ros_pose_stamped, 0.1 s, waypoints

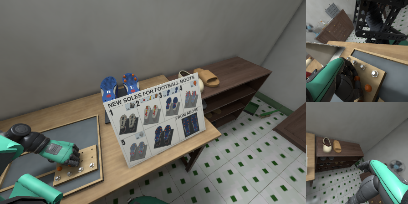R 480 -335 551, 0 0 -100, 100 0 0, 96, tips 15 -12 123, 21 106 124, 4 106 125, -13 107 122, -28 104 102. L 164 430 23, 0 0 -100, -19 98 0, 5, tips 17 -32 106, 18 -59 109, 6 -43 74, -10 -40 66, -22 -39 59. Base. Head 20 39. Camera 127 29 556, 66 27 -70, 34 -94 -4
right_pose: {position: {x: 0.4804, y: -0.3350, z: 0.5510}, orientation: {x: -0.706, y: -0.708, z: 0.001, w: 0.002}}
right_gripper: {position: 0.0960}
right_thumb: {thumb_x: 0.0149, thumb_y: -0.0120, thumb_z: 0.1231}
right_index: {index_x: 0.0211, index_y: 0.1056, index_z: 0.1242}
right_middle: {middle_x: 0.0040, middle_y: 0.1063, middle_z: 0.1253}
right_ring: {ring_x: -0.0125, ring_y: 0.1067, ring_z: 0.1216}
right_little: {little_x: -0.0281, little_y: 0.1044, little_z: 0.1022}
left_pose: {position: {x: 0.1636, y: 0.4305, z: 0.0233}, orientation: {x: 0.097, y: -0.995, z: 0.000, w: 0.001}}
left_gripper: {position: 0.0049}
left_thumb: {thumb_x: 0.0175, thumb_y: -0.0315, thumb_z: 0.1064}
left_index: {index_x: 0.0183, index_y: -0.0594, index_z: 0.1086}
left_middle: {middle_x: 0.0065, middle_y: -0.0434, middle_z: 0.0739}
left_ring: {ring_x: -0.0099, ring_y: -0.0403, ring_z: 0.0660}
left_little: {little_x: -0.0216, little_y: -0.0393, little_z: 0.0594}
base: {forward: 0.0000, left: 0.0000, turn_left: 0.000}
head: {pan: 0.349, tilt: 0.681}

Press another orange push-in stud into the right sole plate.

right_pose: {position: {x: 0.4800, y: -0.3351, z: 0.5518}, orientation: {x: -0.707, y: -0.707, z: 0.000, w: 0.001}}
left_pose: {position: {x: 0.1635, y: 0.4309, z: 0.0229}, orientation: {x: 0.101, y: -0.995, z: -0.001, w: 0.000}}
left_gripper: {position: 0.0007}
left_thumb: {thumb_x: 0.0185, thumb_y: -0.0355, thumb_z: 0.1044}
left_index: {index_x: 0.0193, index_y: -0.0554, index_z: 0.1056}
left_middle: {middle_x: 0.0065, middle_y: -0.0434, middle_z: 0.0709}
left_ring: {ring_x: -0.0099, ring_y: -0.0403, ring_z: 0.0630}
left_little: {little_x: -0.0206, little_y: -0.0393, little_z: 0.0564}
head: {pan: 0.344, tilt: 0.676}
